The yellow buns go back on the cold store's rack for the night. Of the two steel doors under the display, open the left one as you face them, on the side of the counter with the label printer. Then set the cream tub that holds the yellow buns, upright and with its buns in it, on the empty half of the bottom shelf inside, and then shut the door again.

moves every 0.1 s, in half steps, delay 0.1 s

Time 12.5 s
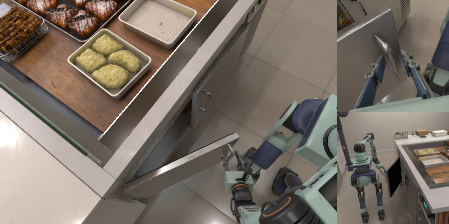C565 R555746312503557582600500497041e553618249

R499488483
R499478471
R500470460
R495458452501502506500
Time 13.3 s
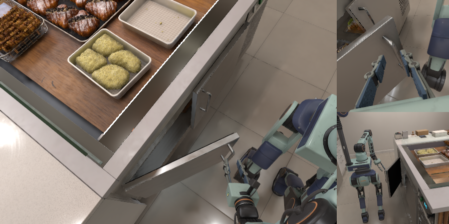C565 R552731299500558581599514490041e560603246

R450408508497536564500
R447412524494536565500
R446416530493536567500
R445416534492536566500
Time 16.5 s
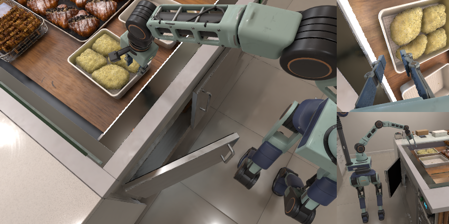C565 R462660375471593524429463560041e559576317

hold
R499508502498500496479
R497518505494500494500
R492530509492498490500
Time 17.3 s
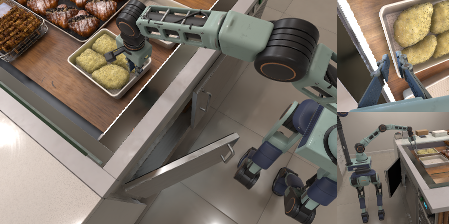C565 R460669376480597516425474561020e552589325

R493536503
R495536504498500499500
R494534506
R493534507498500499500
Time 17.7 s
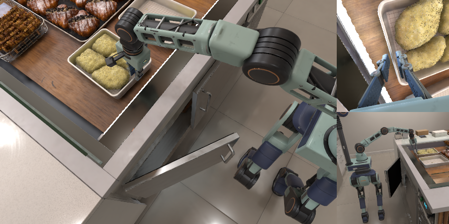C565 R459677377482597514425477562020e549596327

R493534507
R494530506498500499500
R495524504
R496512502
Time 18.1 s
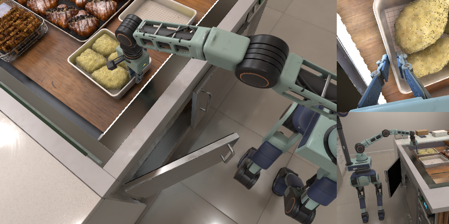C565 R458684379483598513424479562020e547603330

hold
R500500500
hold
R500500500500500500480
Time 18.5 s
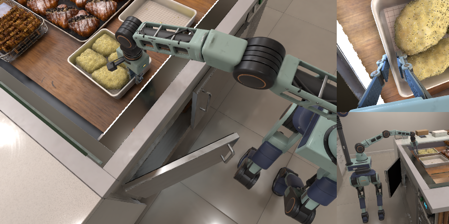C565 R457686379483598513424479562020e546605330

R501500498
hold
R501500498
R501500498
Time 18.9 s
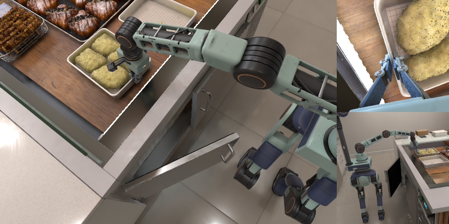C565 R457686379484598513424480562005e546605330

hold
hold
hold
R496498502
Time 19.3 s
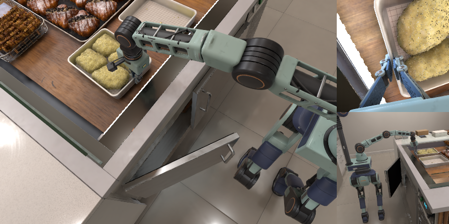C565 R458686378485598511424481562004e546606331

R496492502
R496482502506500506500
R493466503
R493452503506500509500
R493452503508500510500
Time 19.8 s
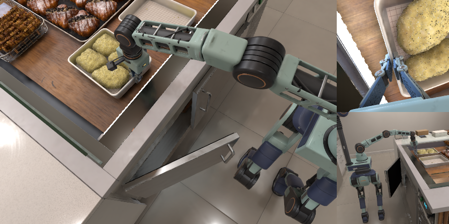C565 R458682378485598512424481562005e547603330

R494452501508500510500
R494456501508500510500
R496468502508500510500
hold
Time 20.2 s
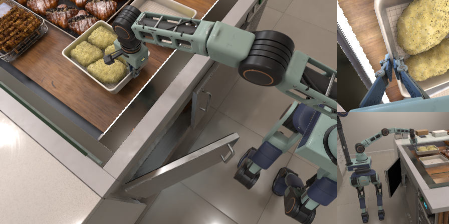C565 R458675379482597514425477562005e548598328

R497492501506500509500
hold
hold
hold
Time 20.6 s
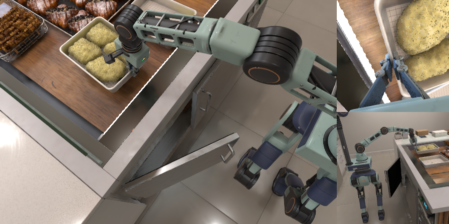C565 R458673379480597516425474561005e549594327

R503486502502498504500
R513472501502496504500
R524458503502494501500
R532450501500492500500
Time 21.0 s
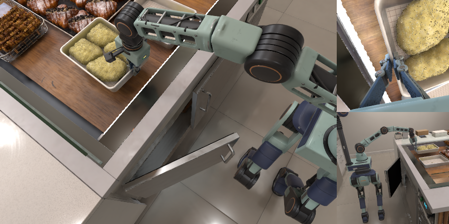C565 R459671379481597515424476560005e550592327

R541446502500488500500
R550440503500486500500
R565434506500484500500
R577432509500480500500
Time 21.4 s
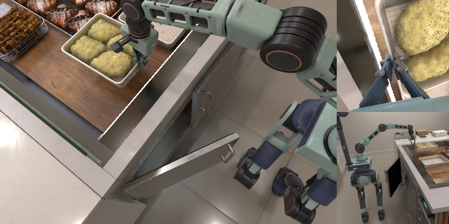C565 R469660379483598511418480554005e556583327

R586436509501476503500
R592442511502474504500
R597452511504474505500e577432501
R599460513506474506500e578438500
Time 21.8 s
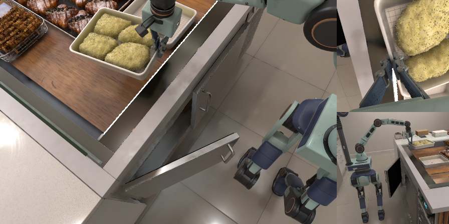C565 R487648381483598506410482539004e571567327

R604470511504472505500e579442495
R606476512503470507500e575448493
R607484513503470507500e573456494
R608490512503472507500
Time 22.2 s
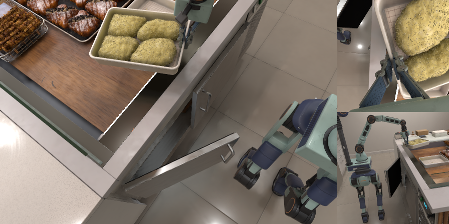C565 R509642384482598504403482518004e588555325

R605496510503474507500
R607500511501472506500
R607504511500472504500
R606510508501472506500
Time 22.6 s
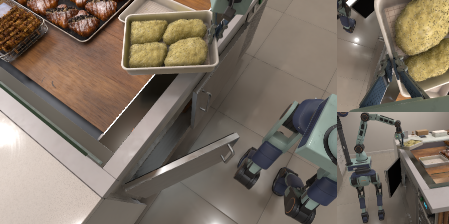C565 R533642387481598501402481496004e602548322

R607514506501472506500
R604514504501474506500
R607518503501474506500
R606518501500474504500
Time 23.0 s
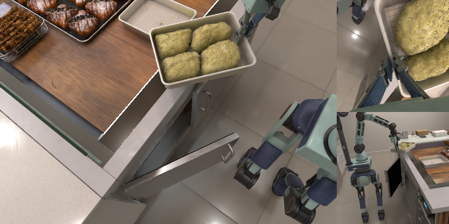C565 R560646389481598499406482472004e614544317

R604518497493476500500
R600520492484478495500
R581516487475484491500
R565512487468490487500e480520565
